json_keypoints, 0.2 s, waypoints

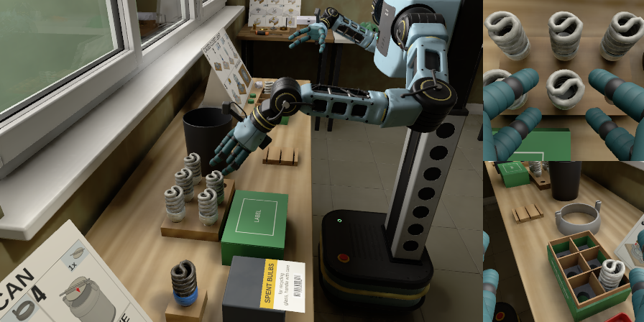R 356 -244 1019, 40 86 -31, 91 -43 0, 112, tips 19 -66 131, 19 66 131, -19 66 131, -19 -66 131. L 542 538 918, 64 0 -77, 0 -100 0, 38, tips 19 27 130, 19 -27 131, -19 -27 131, -19 27 131. Base. Camera 377 1301 1373, 13 -85 -51, -99 -15 0
{"right": {"points": [307.8, -347.7, 1056.1, 296.8, -216.3, 1019.5, 416.0, -272.2, 1019.5], "thumb": [18.6, -65.9, 131.1], "index": [18.6, 65.8, 131.2], "middle": [-18.6, 65.8, 131.2], "ring": [-18.6, -65.8, 131.2]}, "left": {"points": [464.8, 537.6, 1010.3, 541.7, 509.2, 918.1, 541.8, 566.7, 918.4], "thumb": [18.7, 26.8, 130.5], "index": [18.6, -27.0, 130.7], "middle": [-18.6, -26.9, 130.8], "ring": [-18.6, 27.3, 130.8]}, "base": [0.0, 0.0, 0.000]}

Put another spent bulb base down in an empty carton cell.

{"right": {"points": [308.0, -347.9, 1056.0, 297.0, -216.4, 1019.4, 416.2, -272.4, 1019.4], "thumb": [18.6, -65.8, 131.2], "index": [18.6, 65.7, 131.2], "middle": [-18.6, 65.7, 131.2], "ring": [-18.6, -65.7, 131.2]}, "left": {"points": [499.8, 534.2, 994.0, 560.7, 498.1, 890.4, 560.4, 571.3, 890.6], "thumb": [18.7, 34.8, 130.5], "index": [18.6, -35.0, 130.7], "middle": [-18.6, -34.9, 130.8], "ring": [-18.6, 34.3, 130.8]}, "base": [-0.1, -0.1, 0.000]}
